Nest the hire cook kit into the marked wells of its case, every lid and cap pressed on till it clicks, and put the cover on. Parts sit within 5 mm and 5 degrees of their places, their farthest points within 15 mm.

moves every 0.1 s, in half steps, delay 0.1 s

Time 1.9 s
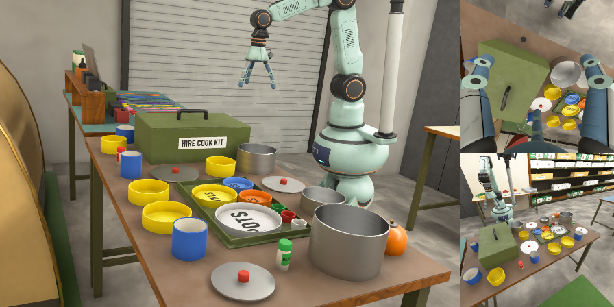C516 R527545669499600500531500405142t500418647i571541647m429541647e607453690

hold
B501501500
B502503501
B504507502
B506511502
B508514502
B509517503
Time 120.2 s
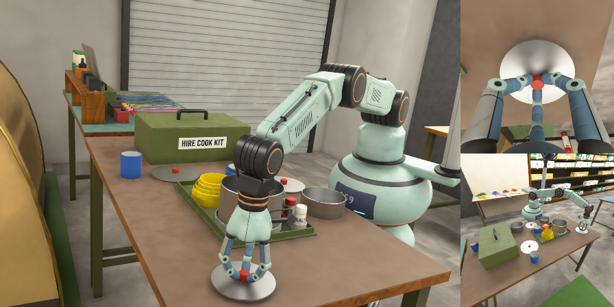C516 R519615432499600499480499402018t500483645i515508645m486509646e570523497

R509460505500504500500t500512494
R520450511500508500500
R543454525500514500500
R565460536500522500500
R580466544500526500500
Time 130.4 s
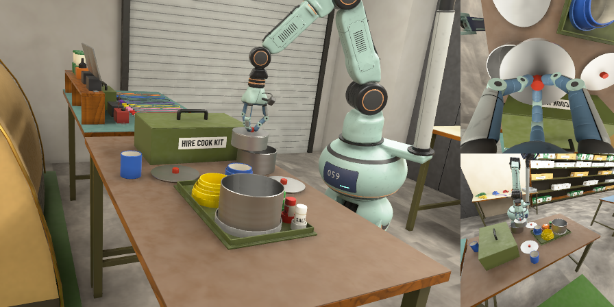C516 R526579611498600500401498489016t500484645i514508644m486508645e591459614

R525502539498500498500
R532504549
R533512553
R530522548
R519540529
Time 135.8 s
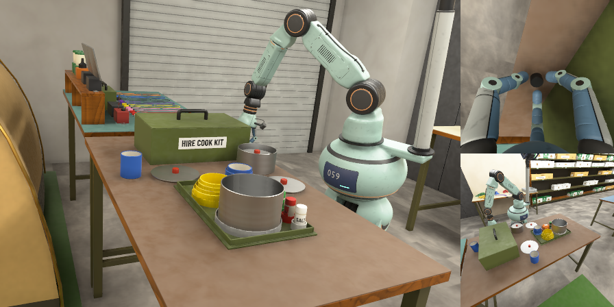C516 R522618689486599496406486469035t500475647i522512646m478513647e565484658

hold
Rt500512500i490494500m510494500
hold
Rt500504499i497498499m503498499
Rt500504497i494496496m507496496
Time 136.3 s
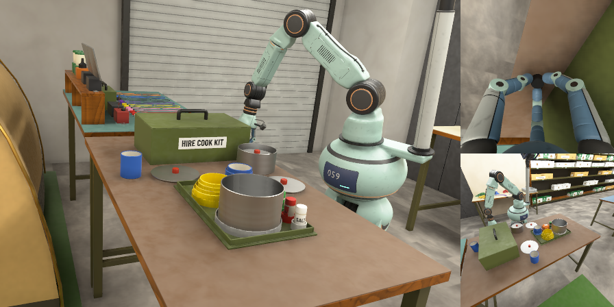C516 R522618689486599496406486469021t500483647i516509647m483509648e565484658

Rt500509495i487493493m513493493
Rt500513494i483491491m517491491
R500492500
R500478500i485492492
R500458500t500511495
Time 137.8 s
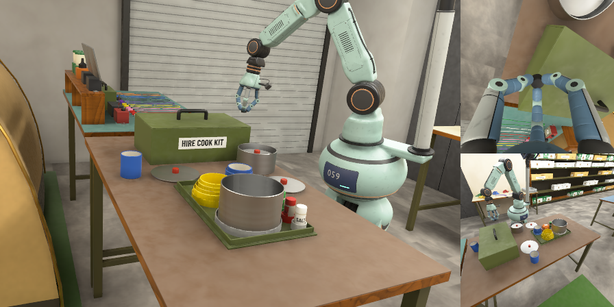C516 R520570670486599495409486461018t500484646i515509646m485509646e589459635

R483484399498484498500
R485500397498484500500
R487510397498484500500
R489514394500484500500
R493518396500484498500
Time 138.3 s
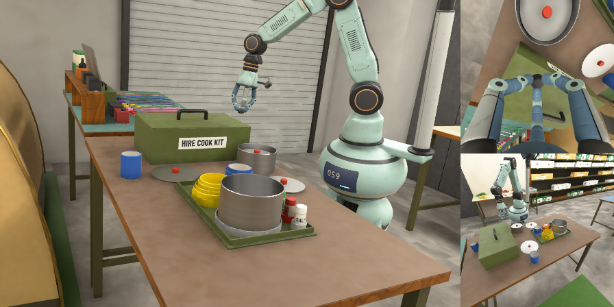C516 R516570641488599494416487447018t500484646i515509646m485509646e591458624

R497520397498484500500
R501518396498484500500i486491492m516491491
R505518396498484500500
R507518397498484500500
R507518397498484500500
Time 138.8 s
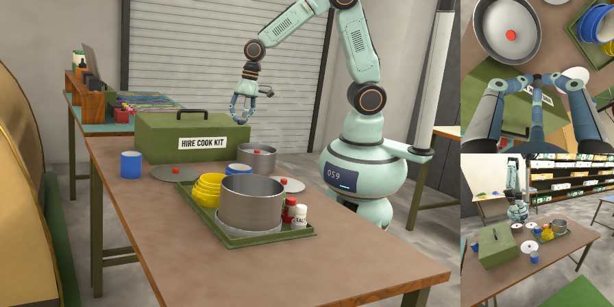C516 R516575612489599492425487435018t500484646i515508646m485508646e590459616

R511518397498484500500
R513518396498484500500
R516516398498484500500
R518516398498484500500
R520518399498486500500
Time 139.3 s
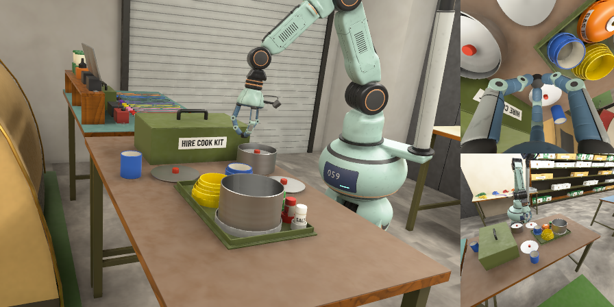C516 R520580583491599490436486425018t500484646i515508646m485508646e589461607

R520518399498486500500
R522518399498484500500
R524518399498484498500
R524516399496484501500
R525520403496484501500
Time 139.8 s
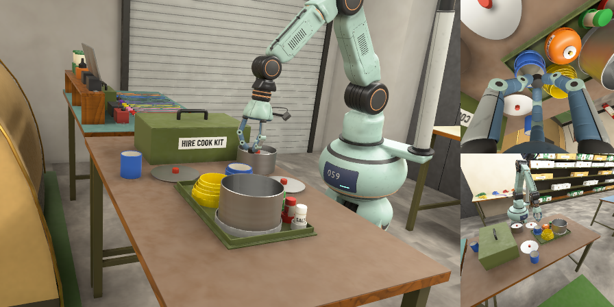C516 R526585555492599488447486416018t500484646i515508646m485508646e587465596

R524524411498486500500
R519526428498490500500
R513530453498494500500
R507526479498496500500
R501518494
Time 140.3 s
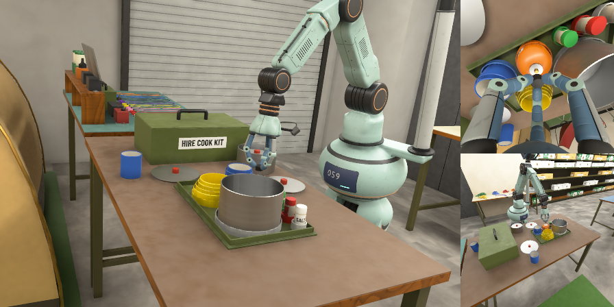C516 R531592538493599486455485412018t500484646i515508646m485508646e584471587

R500512500
hold
hold
hold
R498512502
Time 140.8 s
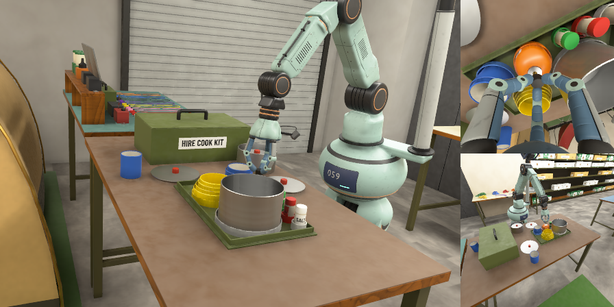C516 R531593538493599486455484412018t500484646i515508646m485508646e584472587

R497526505498500502500
R496526503
R500520502
R500512500
hold
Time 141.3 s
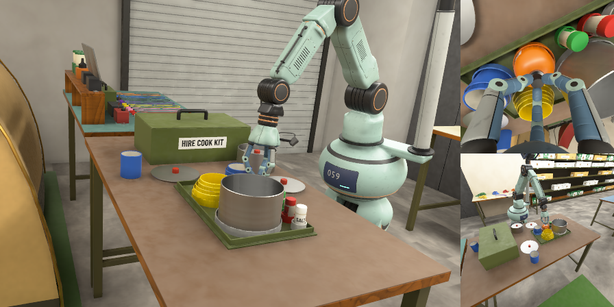C516 R530599539492599485455483412018t500484646i515508646m485508646e581474585

R500500500
hold
Rt500509496i489494494m511493494
Rt500503499i496498498m504497498
R500498500t500499500i501500500m499501500
Rt500497500i503501500m498502500
R500498500t500495500i504502500m496502500
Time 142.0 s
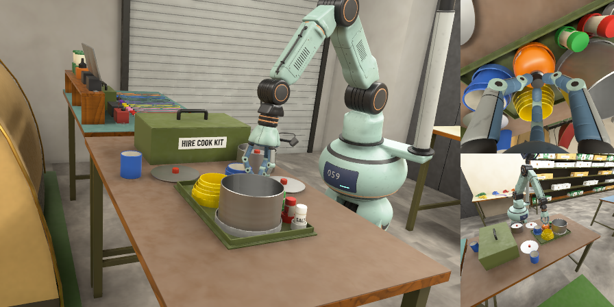C516 R530599539492599485455483412022t500482646i517509646m483510646e582474585

R500494498504500497500t500494500i505503500m495503500
R499488496511500494500i503503500m496502500
R497482494519500491500
R497480494520500489500
R499488496513500494500
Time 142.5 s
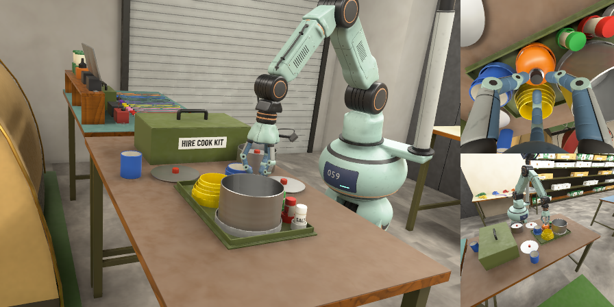C516 R530595538499600497455496411033t500476646i521512646m479512646e581476583

hold
R500498500502500500500
hold
hold
R500502500t500504500i497498500m504498500
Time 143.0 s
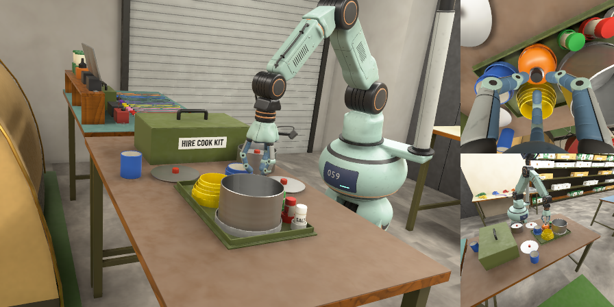C516 R530594538499600499455499411033t500476646i521512646m478512646e581476582

hold
Rt500504500i497498500m504498500
Rt500504500i497498500m504498500
Rt500504500i497498500m504498500
Rt500504500i497498500m504498500
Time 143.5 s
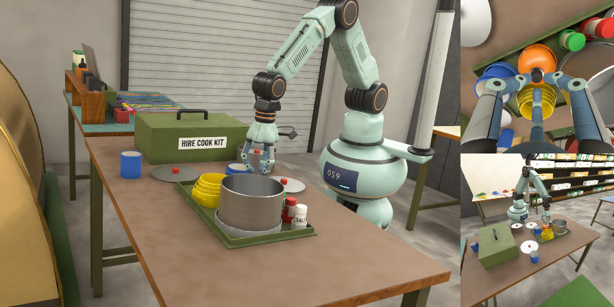C516 R530595538499600499455499411021t500482646i517510646m484509646e581477582

Rt500504500i497498500m504498500
Rt500504500i497498500m504498500
Rt500504500i496498500m504498500
Rt500504500m504497500
Rt500504500i496498500m504497500
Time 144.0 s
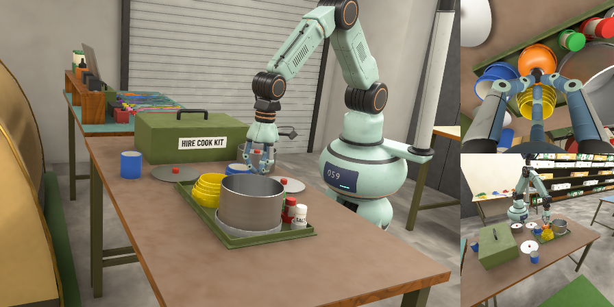C516 R530595538499600499455499411009t500489646i512507646m490506647e581476582

Rt500504500i496498500m504497500
Rt500504500i496498500m505498500
Rt500504500i496498500m505498500
Rt500504500i496498500
R500504502i495497500
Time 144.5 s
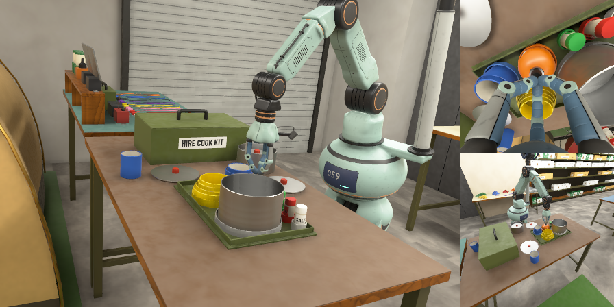C516 R530595538499600499455499411000t500493647i508505647m494504648e581476582

R503508504t500505498i495497497m507495496
R503510504t500506497i494496496
R500512502i495497497
R500512500i494497497
R500516500t500508496i491495495m510494494
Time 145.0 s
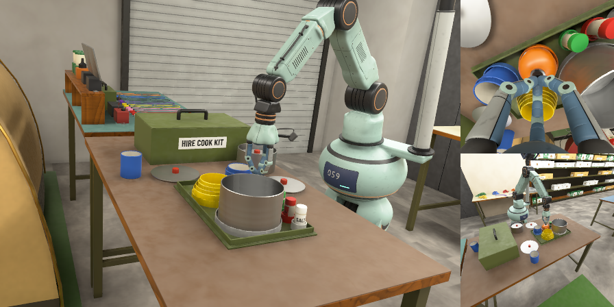C516 R530596539499600499455499411000t500493647i507504647m494504648e580477582

R500520500t500519488i477487483m524486482
R502526500t500529479i466480468m534480467
R502528500t500531476i464479464m537478462
R504532499m536478463
R498502498500500500500t500530477i465480465
